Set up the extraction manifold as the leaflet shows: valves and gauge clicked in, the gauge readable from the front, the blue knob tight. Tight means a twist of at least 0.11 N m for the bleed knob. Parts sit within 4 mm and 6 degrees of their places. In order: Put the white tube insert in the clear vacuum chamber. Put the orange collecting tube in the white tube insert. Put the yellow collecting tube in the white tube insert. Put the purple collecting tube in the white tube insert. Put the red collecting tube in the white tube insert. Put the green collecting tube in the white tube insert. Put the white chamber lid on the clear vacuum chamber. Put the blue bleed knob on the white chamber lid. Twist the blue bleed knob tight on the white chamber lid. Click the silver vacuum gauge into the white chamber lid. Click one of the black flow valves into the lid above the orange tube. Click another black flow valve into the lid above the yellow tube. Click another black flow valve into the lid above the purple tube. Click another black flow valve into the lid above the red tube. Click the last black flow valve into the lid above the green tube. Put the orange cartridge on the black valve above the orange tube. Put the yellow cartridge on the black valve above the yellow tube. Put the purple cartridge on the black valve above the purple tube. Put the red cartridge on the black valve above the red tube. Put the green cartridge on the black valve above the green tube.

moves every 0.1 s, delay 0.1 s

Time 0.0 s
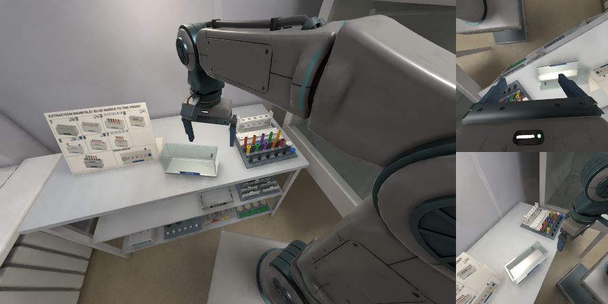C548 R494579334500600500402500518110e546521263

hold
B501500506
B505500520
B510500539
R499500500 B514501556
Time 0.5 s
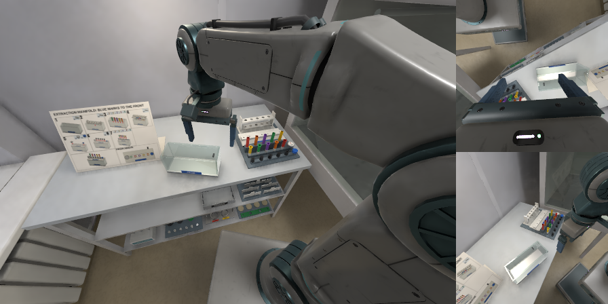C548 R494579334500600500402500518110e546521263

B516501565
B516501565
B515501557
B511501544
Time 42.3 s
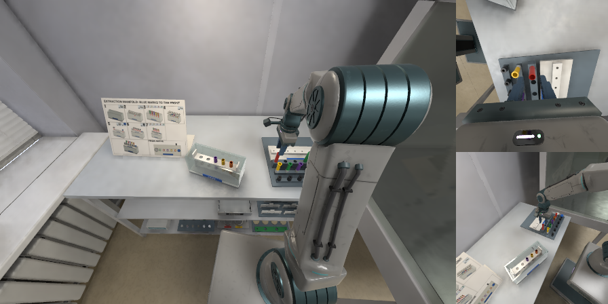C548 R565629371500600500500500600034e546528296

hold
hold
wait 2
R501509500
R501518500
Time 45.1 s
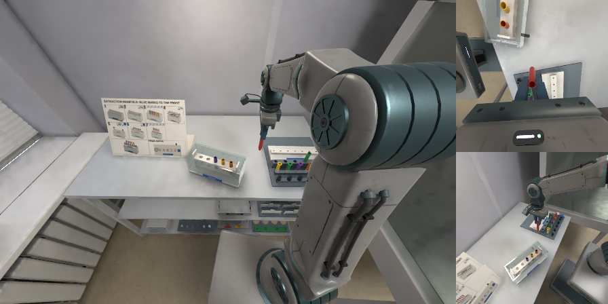C548 R538605369501600500512500599015e542525285

R432489496500508501500
R431489496500509501500
R432491496500509501500
R434498496500509500500
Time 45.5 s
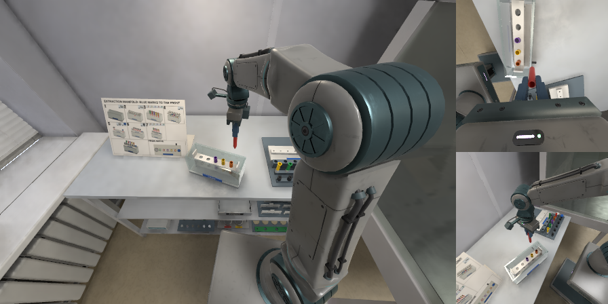C548 R510601368501600500524500597015e536526286

R439507497500509500500
R455522497500506501500
R473533498
R490534499
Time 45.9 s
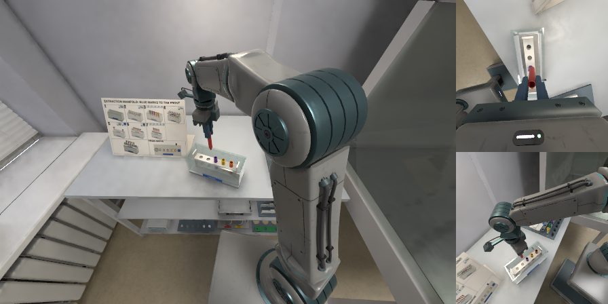C548 R486603367501600500535500594015e527529291

R497526500
R500514500
hold
R501500500
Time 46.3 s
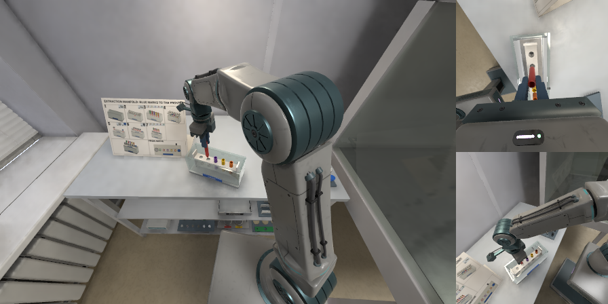C548 R483614366500600500535500594015e524531294

hold
hold
R501505500
R501511500
R501514500
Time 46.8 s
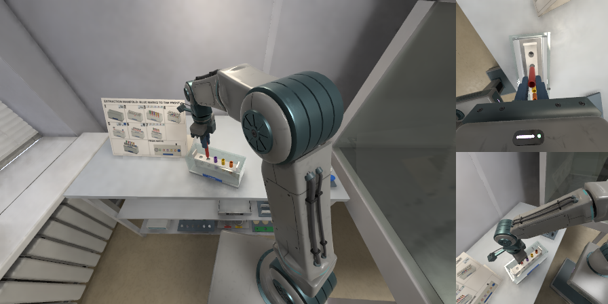C548 R483616367500600500535500594015e524531294

R501516500
R500522500
R500528500
R500531499
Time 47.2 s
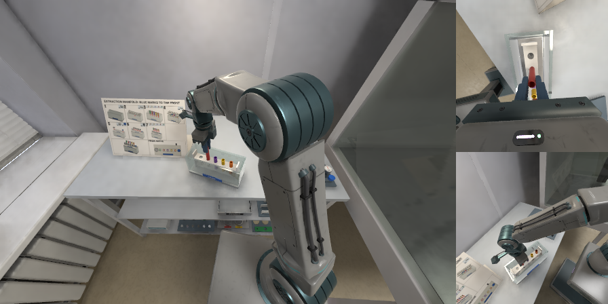C548 R483624367500600500535500594015e523532296

R501529499
R500523500
R500515500
R500507500
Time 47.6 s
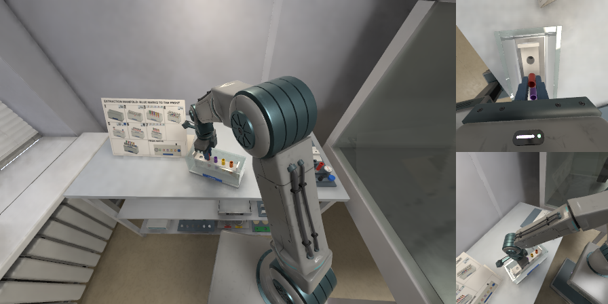C548 R483635367500600500535500594015e520534299

hold
hold
R500500500500500499514
R500500500500500499513
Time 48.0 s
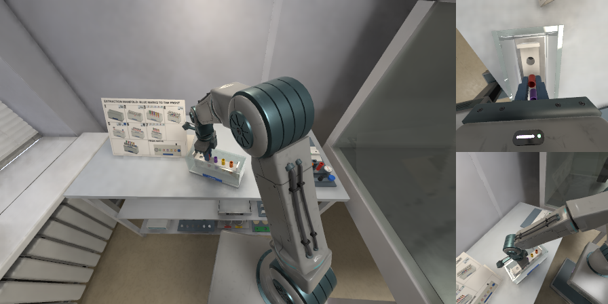C548 R483636367500600500535500594015e520535300

hold
hold
R501493500
R500480500
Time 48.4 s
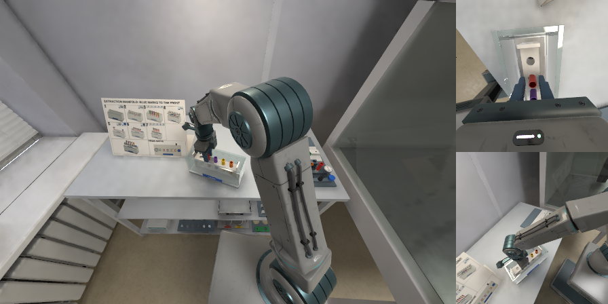C548 R483636367501600500535500594028e520535300

R508469500
R521465501
R538470502500498500500
R553480503500495500500
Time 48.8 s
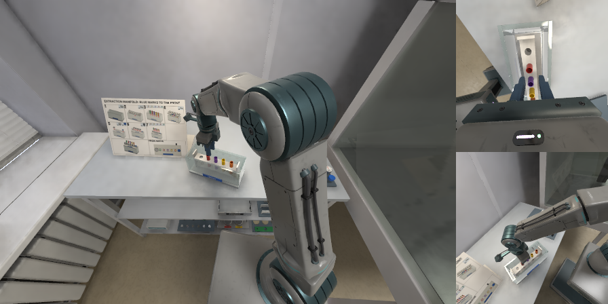C548 R489623367501600500535500594028e524532296

R563491503500493500500
R567498503500493500500
R567502502500494500506
R567503502500494500500
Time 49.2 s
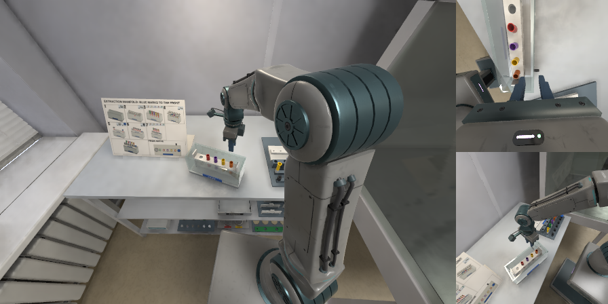C548 R514620368500600500526500597029e534527290

R567503503500494500500
R567504503500494499500
R567504503500495499500
R567503503500495500500
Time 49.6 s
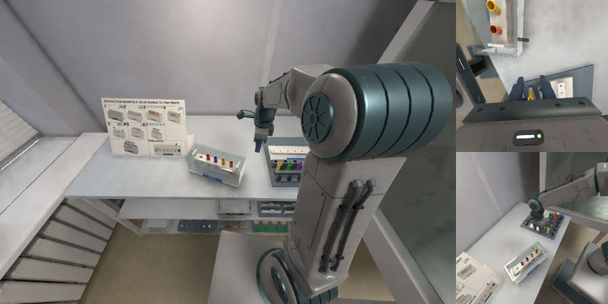C548 R542622369500600500518500598034e542526289

R567503503500494500500
R567503503500494499500
R566504503500494499500
R567504503500494500500
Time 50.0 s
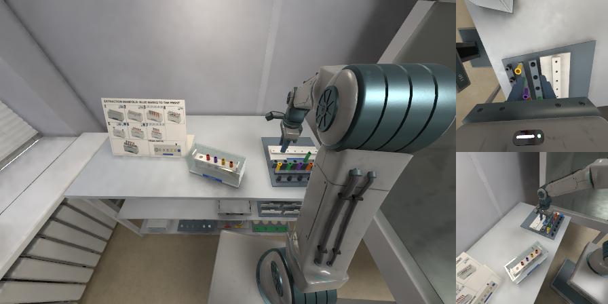C548 R570623370500600500510500600034e548527292

R564506502500494500500e515509520
R560508502500494499500
R547511502500495499500
R532512501
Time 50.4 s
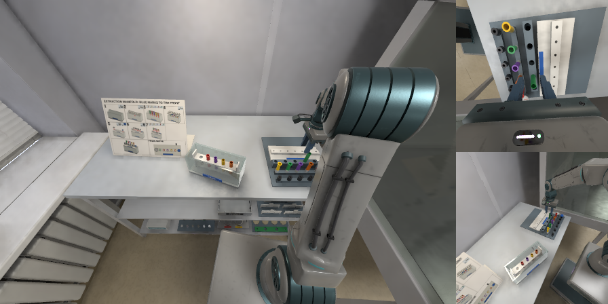C548 R595626371500600500501500600034e555530300

R517510500
hold
R501501500
hold
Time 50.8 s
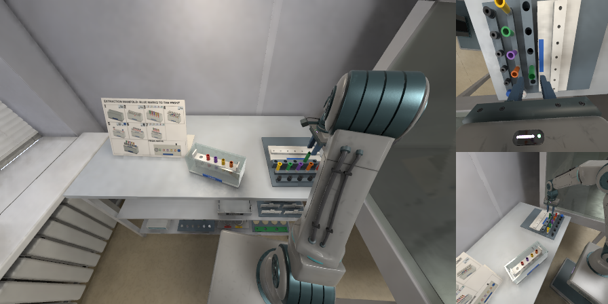C548 R601629371500600500500500600034e558533304

hold
hold
R500500500
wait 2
R500509500
R500518499
R500521499
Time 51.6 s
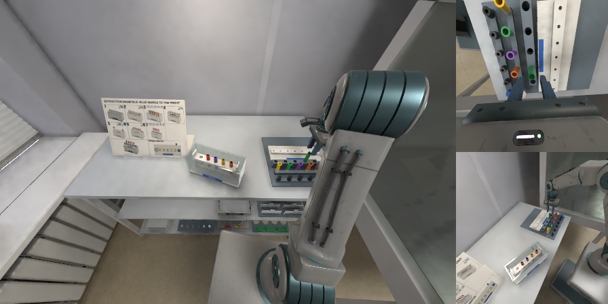C548 R601630371501600500500500600034e558533305

R500517500
R499510500
hold
hold
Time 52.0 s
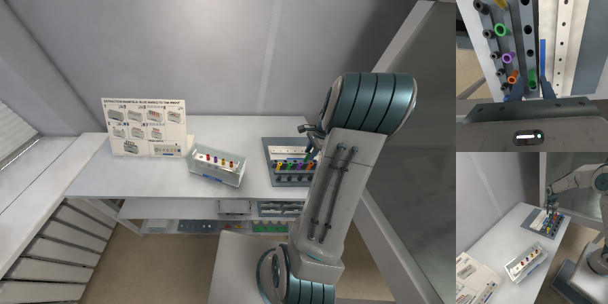C548 R601637371501600500500500600034e559535307

R500499500500500501466
hold
hold
hold
